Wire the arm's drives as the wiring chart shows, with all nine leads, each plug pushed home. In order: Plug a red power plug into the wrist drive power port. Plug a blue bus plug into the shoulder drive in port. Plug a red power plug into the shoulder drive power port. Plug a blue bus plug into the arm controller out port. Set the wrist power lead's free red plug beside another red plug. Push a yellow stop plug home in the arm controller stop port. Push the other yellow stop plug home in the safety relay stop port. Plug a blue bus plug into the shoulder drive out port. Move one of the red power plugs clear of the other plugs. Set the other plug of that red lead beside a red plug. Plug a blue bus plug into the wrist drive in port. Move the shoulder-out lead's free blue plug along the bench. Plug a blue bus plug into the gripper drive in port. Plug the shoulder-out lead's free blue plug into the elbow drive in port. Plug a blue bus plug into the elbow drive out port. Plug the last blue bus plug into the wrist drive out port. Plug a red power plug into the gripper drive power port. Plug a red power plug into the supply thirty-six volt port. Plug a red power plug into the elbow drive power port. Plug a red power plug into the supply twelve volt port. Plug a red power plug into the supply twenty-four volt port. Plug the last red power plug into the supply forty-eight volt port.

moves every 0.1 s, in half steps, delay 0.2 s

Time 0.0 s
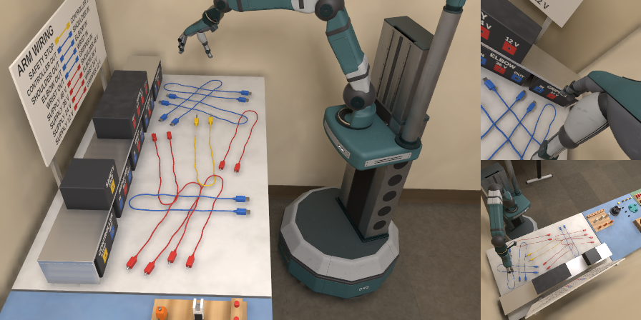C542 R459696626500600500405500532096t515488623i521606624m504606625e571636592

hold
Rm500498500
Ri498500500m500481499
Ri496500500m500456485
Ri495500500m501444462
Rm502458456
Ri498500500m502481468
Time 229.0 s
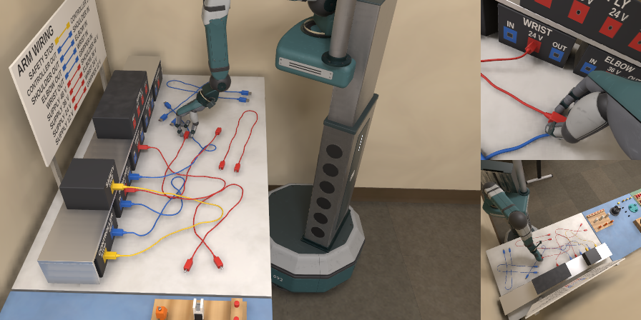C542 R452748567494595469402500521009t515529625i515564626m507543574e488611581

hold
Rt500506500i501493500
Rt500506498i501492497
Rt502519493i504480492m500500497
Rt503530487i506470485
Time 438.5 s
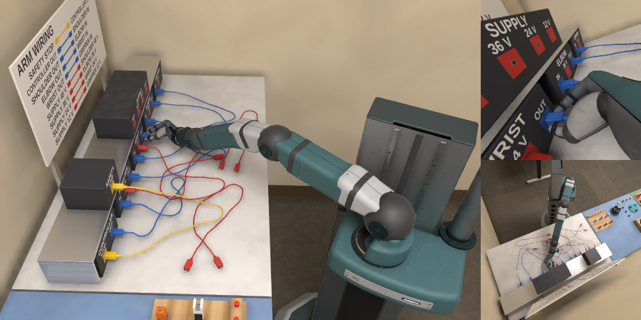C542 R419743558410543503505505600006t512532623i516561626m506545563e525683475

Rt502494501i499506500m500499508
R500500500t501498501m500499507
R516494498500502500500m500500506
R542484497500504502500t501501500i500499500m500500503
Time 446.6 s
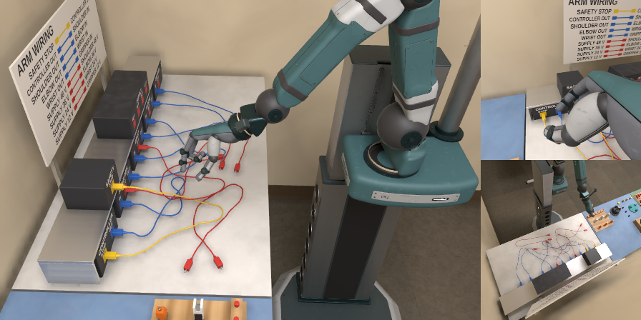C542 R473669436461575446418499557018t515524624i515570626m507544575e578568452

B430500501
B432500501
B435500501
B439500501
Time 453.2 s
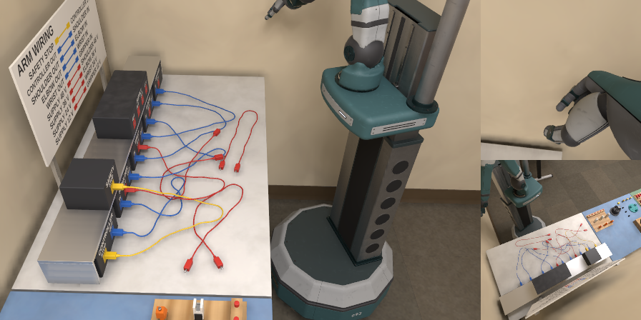C542 R527672656436575517524499597018t515524624i515570626m507544575e583569567

R402542471498478500500
R409544456500478500500
R420544439500478500500
R433542425500478500500
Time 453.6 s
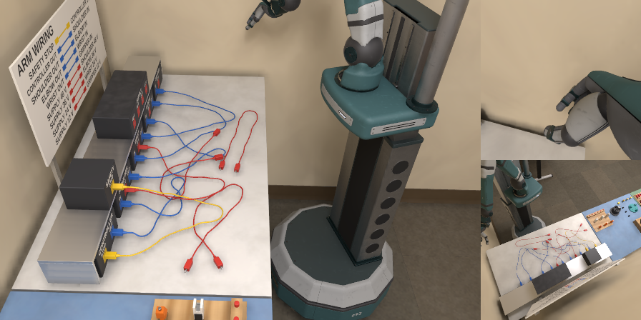C542 R508680651435576506509499600018t515524624i515570626m507544575e573573575

R441542416500478500500
R444542412500478500500
R444542412500478498500
R444542412500476498500
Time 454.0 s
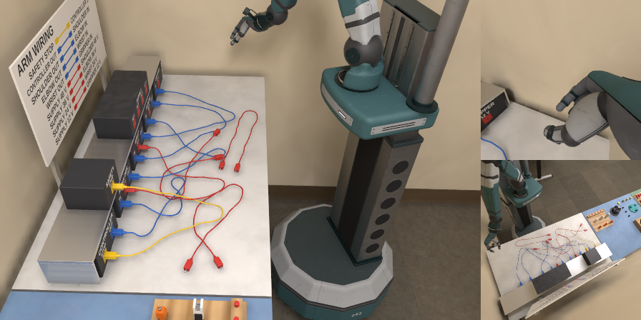C542 R494690637436577496493499600018t515524624i515570626m507544575e564577577

R446542410500476498500
R452544407498478500500
R460544405498478500500
R468544402500478498500
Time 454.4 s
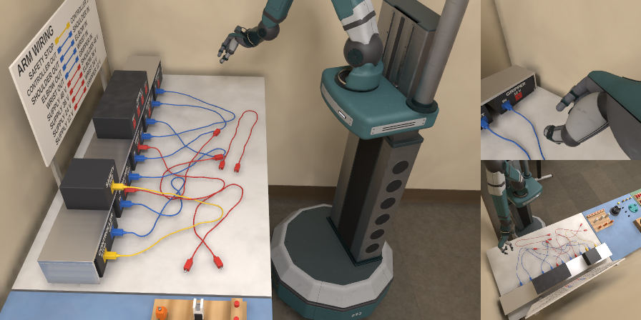C542 R483699618439578486476499597018t515524624i515570626m507544575e555581576

R473544400500476498500
R475544400500476500500
R477544400500478500500
R479544400500478500500
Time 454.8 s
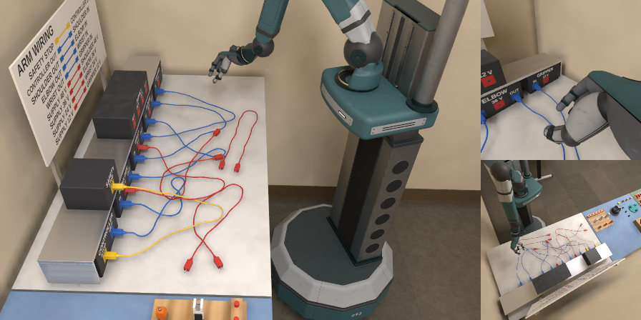C542 R476708598443578476460499592018t515524624i515570626m507544575e545586573

R485544399500476498500
R499544400500478498500
R518544403500480498500
R538542408500480498500
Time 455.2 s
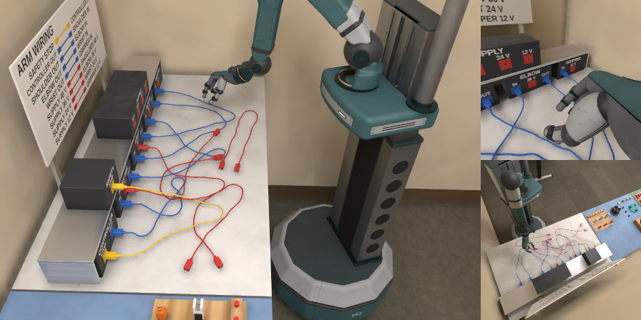C542 R473718577448579467445499584018t515524624i515570626m507544575e535592567

R550540413500482500500
R554536417500482500500
R551534423500482500500
R542528437500484498500
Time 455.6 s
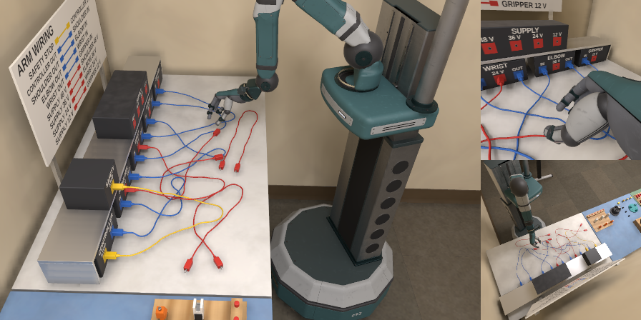C542 R480727558454580460434499575018t515524624i515570626m507544575e527599559

R531522450500488498500
R518514469498492500500
hold
hold
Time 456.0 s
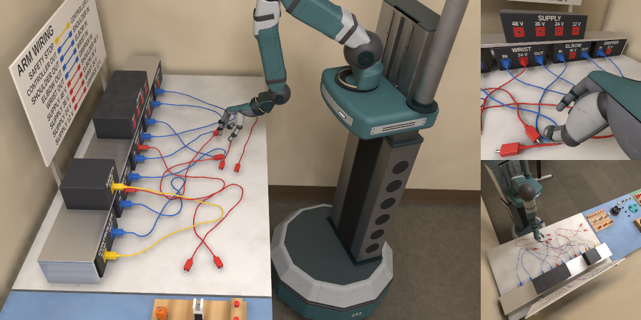C542 R490733545460580456426500567018t515524624i515570626m507544575e521606552

R500498500500500500500
R498500496500498500500t500504500i500495500
R493510478502492498500t500509498i501490498m500500499
R487522459504484496500t500503500i500496500
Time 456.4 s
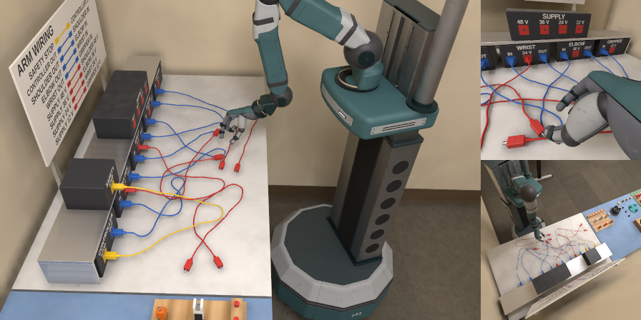C542 R491734544460580455425500566018t515524624i515570626m507544575e521607551

R482528447506480494500t501512497i502487496m500500498
R482530445506480494500t500498501i500502501m499500500
R485536451504482494500t501508498i501492497m500500499
R489540461504486496500t499494502i498507502m500500501
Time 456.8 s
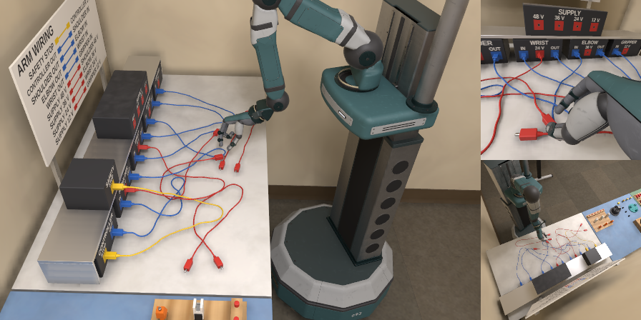C542 R489738536466582454419500558007t515531623i516562625m507544574e519609546

R493538478i499505501
R499532492
R500518498
R502506500500500500500
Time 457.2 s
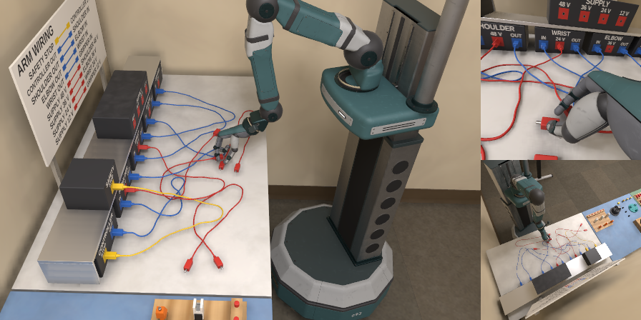C542 R487746528473584453413500550007t515531624i515562625m506544574e516616540

hold
hold
Rt500506500i500496500
hold
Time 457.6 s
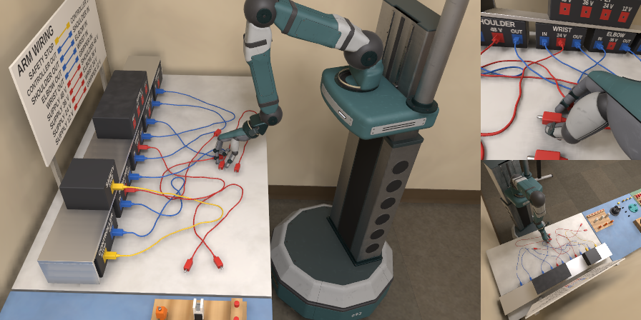C542 R487748528473584453413500550011t515529625i515564625m506544574e515618540

Rt500506499i500496500
Rt500501500i500499500
Rt501513496i502488496m500500499
Rt502522492i504479492m500500497
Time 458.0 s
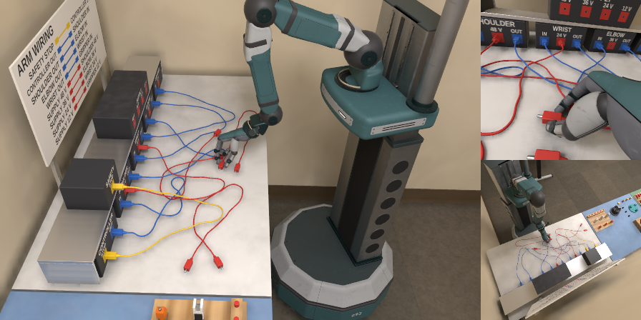C542 R487748528473584453413500550006t516532625i515562625m506544574e515618540

Rt501516495i503486495
Ri502486495m500500497
R500496500m500500497
R500478500m500500497
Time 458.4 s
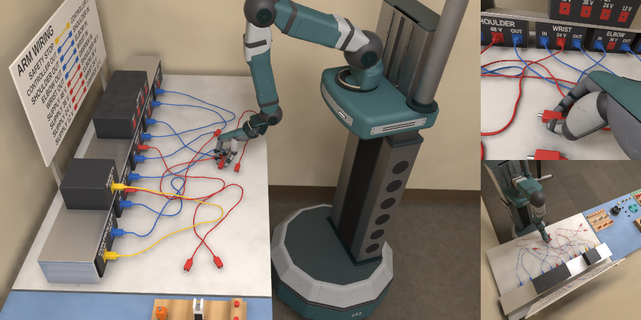C542 R487748528473584453413500550003t516534624i517560625m506544572e515618540

R500456500m500500497
R500446500
R500452498m500500497
R498472498
